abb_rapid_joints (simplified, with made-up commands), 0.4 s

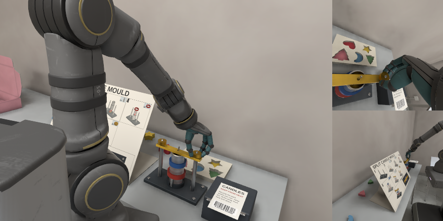R joints 36 -9 20 138 -46 28 78, 376 -149 947, 0 0 -100, 55 -83 0, 20, tips 12 23 104, 19 55 105, 4 55 105. Torso joints 525. Base. Camera -250 -199 1313, 91 22 -36, 26 -96 7
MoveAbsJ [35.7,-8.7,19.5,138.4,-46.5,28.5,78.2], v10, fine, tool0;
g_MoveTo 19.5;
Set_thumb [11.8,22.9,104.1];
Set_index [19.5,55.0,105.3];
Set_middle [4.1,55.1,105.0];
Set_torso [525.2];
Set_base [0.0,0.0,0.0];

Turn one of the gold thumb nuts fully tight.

MoveAbsJ [35.6,-8.8,19.5,138.4,-46.2,28.7,78.0], v10, fine, tool0;
g_MoveTo 30.5;
Set_thumb [12.0,15.8,104.3];
Set_index [19.6,62.3,105.5];
Set_middle [4.0,61.9,105.5];
Set_base [-0.2,-0.1,0.0];
